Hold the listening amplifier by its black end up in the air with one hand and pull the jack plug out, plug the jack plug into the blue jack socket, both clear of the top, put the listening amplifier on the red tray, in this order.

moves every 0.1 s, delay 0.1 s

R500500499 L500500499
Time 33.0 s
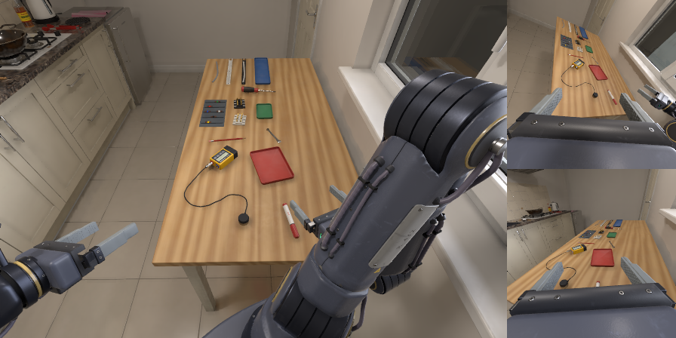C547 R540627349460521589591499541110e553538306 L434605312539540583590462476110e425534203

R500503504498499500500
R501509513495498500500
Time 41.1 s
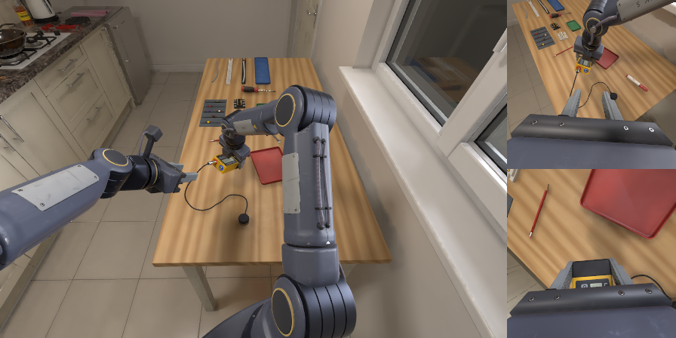C547 R483665415485595526570529435065e533564348 L461619365535570562581510443040e440543260

R502497481496500509500e528503499 L520521539500506516500
R501498489498500505500 L517525536500506515500
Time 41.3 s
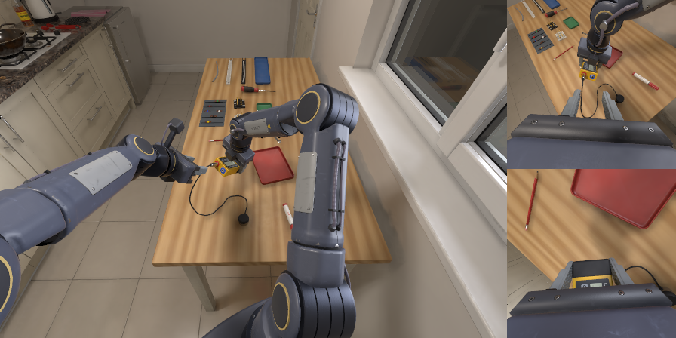C547 R483665410477595523568532434065e539564347 L465623373530574561577519439040e448548268

L513527532500505514500
L508522523501503510500
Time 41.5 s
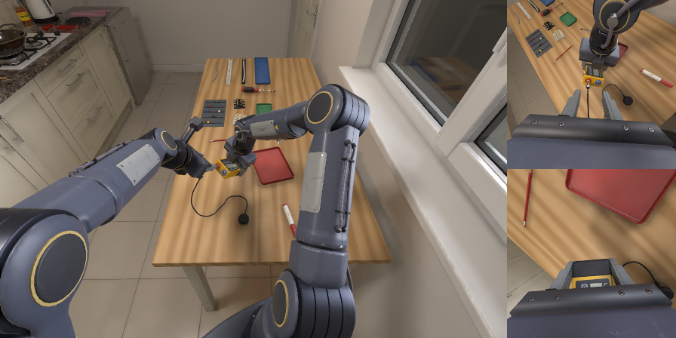C547 R483665409474594522567534434065e540564347 L468629381524577559571527435040e455554275

R500498499499500500500 L504516514501502507500
L501508506
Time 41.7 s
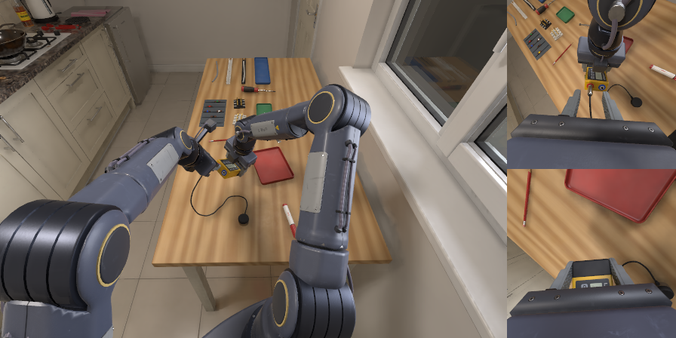C547 R483665409474594522567533434065e540564347 L470634386520579559568532434040e458558278

L500503502500500501500
hold
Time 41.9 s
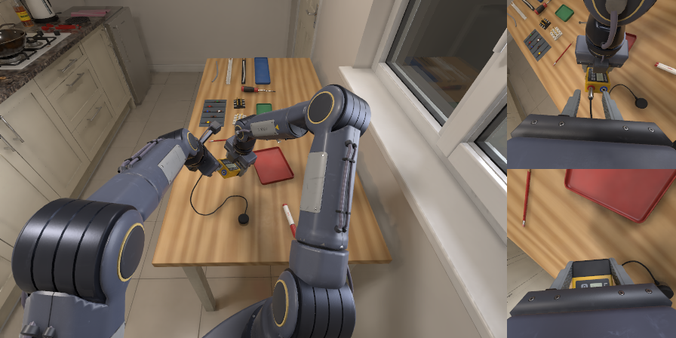C547 R483665409474594521567533434065e540565347 L470635387519579559567533434040e459559279

hold
hold
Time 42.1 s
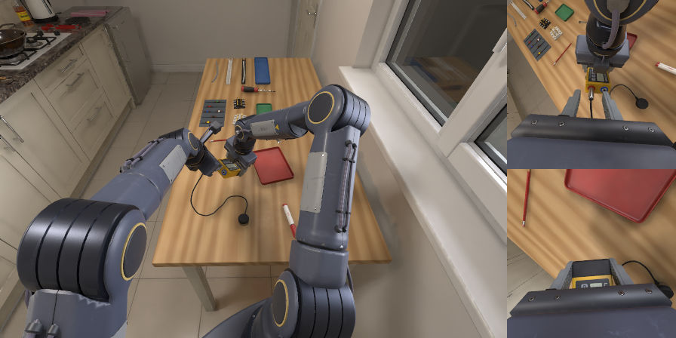C547 R483665409474594521567533434065e540565347 L470635387519579558567533434040e459560280

L500499498
hold
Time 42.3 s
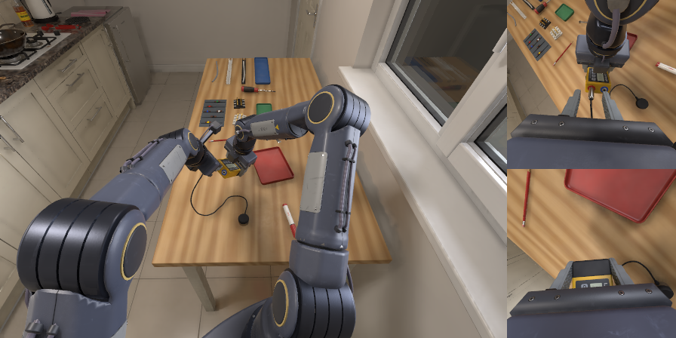C547 R483665409475594521567533434065e540565347 L470635387519579558567533434040e459560280

R499498498 L500498497
hold
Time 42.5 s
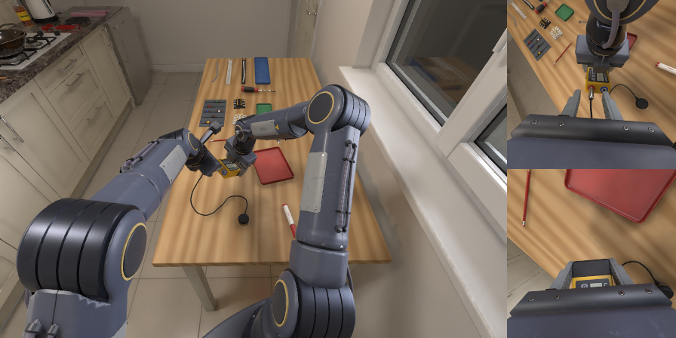C547 R483665409474594521567533434065e540565347 L470635387519579558567533434040e459559279

L500498497
hold
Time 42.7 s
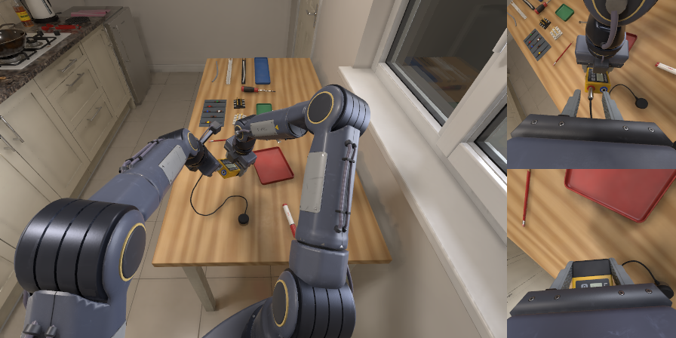C547 R483665409475594521567533434065e540565347 L470635387519579558567533434040e459559279

hold
L499505500500500500495
L498511502500500501489
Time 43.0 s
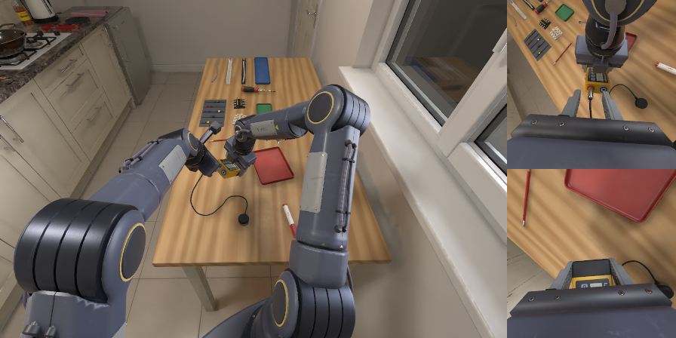C547 R483665409475594521567533434065e540565347 L470635387519579559567533434040e459559279

L497517505
L497519507500500500487
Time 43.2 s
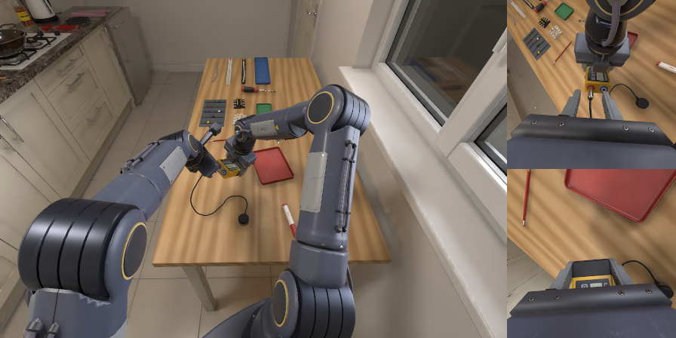C547 R483665409475594521567533434065e540565347 L470638388518579558567533434040e459562281

L498516506500500500500
L500510504
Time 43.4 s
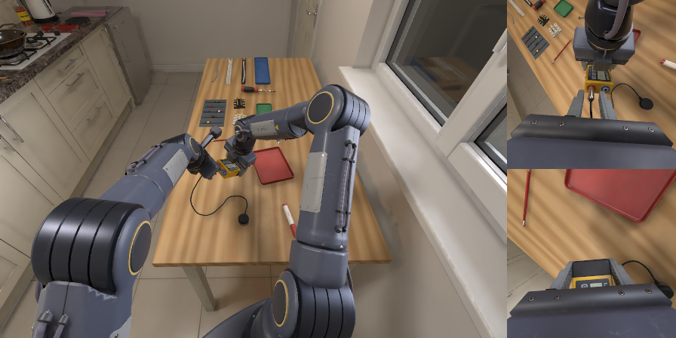C547 R483665409475594521567533434065e540565347 L469643389518579558567533434027e458564283

L501505501
hold
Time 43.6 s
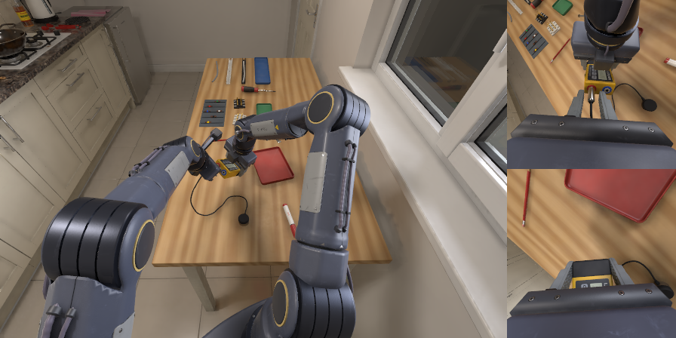C547 R483665409475594521567533434065e540565347 L469644390518579558567533434027e459566284

hold
L500498499500500500473
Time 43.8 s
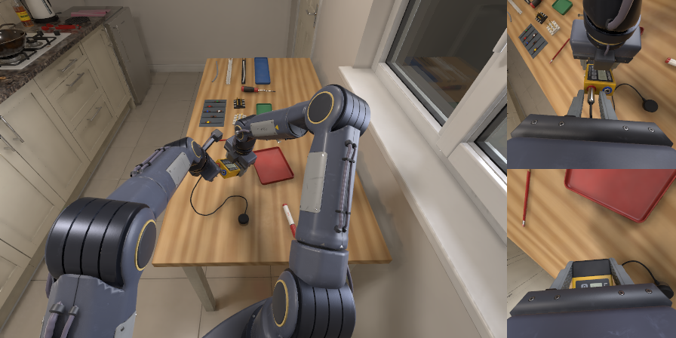C547 R483665409474594521567533434065e540565347 L469645390518579558567533434027e458566284

hold
L500499499
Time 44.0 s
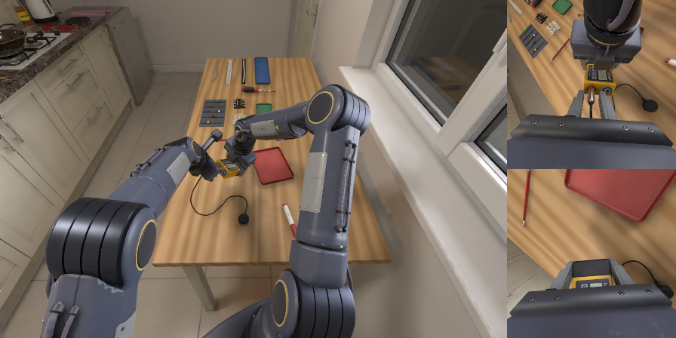C547 R483665409475594521567533434065e540565347 L469644391518579558567533434027e459566284

hold
hold
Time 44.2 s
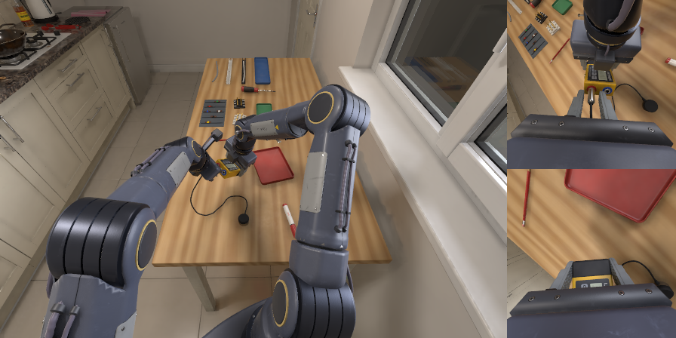C547 R483665409475594521567533434065e540565347 L469645391518579558567533434015e459566284

hold
R499498499500500501500
